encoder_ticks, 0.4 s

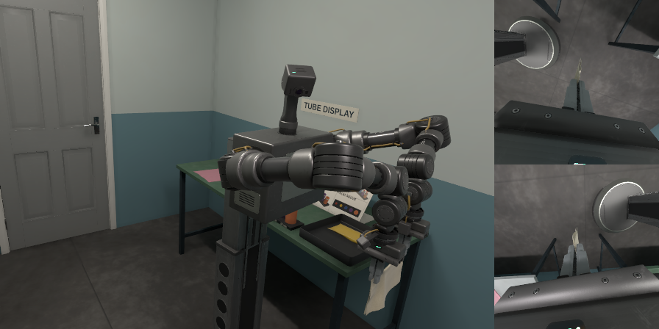R joints 110 13 -108 109 -71 14 95, 473 -93 1082, -1 0 -100, -100 0 1, 3. L joints 112 16 -111 113 -68 14 95, 469 117 1081, 0 0 -100, 100 1 0, 3. Torso joints 827. Base. Camera 754 -949 1636, -65 70 -30, 71 70 7
3300,2198,815,3290,1243,2211,3132,3,3321,2232,784,3329,1269,2205,3134,3,827,0,0,2048

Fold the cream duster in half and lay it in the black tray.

3301,2197,816,3291,1242,2211,3133,4,3321,2234,784,3331,1268,2204,3135,5,827,0,0,2200
